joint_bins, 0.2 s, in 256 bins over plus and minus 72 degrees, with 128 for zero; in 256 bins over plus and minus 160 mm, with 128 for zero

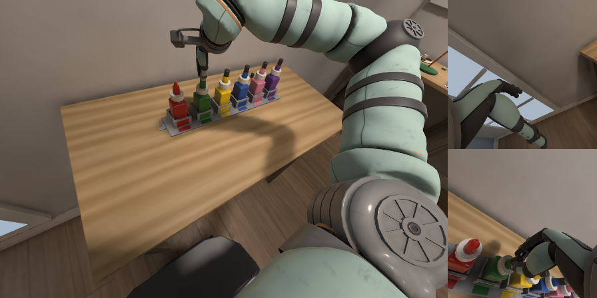R joints 111 82 -76 117 -140 102 -130, 566 -250 154, 0 0 -100, 94 -34 0, 11, tips 13 25 104, 18 48 105, 4 49 105. L joints 120 115 -64 120 131 -112 88, 441 388 284, 0 0 -100, -95 -30 0, 81, tips 13 10 103, 18 -89 104, 3 -90 105. Torso joints 118. Base. Camera 216 -46 406, 38 -41 -83, -53 -83 17

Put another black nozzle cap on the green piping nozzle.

128 128 128 128 128 128 128 45 127 124 129 128 130 128 128 130 128 128 128 128 128 128 128 128 255 128 128 128 128 128 128 128 128 128 128 128 128 128
